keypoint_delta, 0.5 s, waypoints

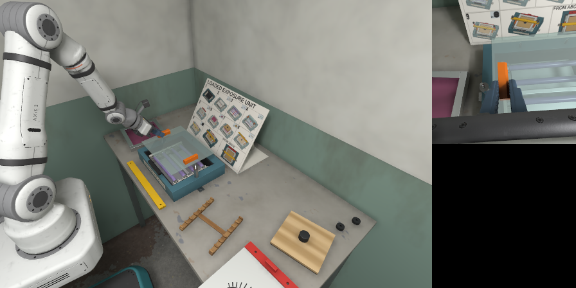R -254 604 868, 55 72 42, 61 -1 -79, 15. Base. Camera 735, -1 61 79, 100 1 0

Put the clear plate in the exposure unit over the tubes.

R494552502520496483501494507 B500500500
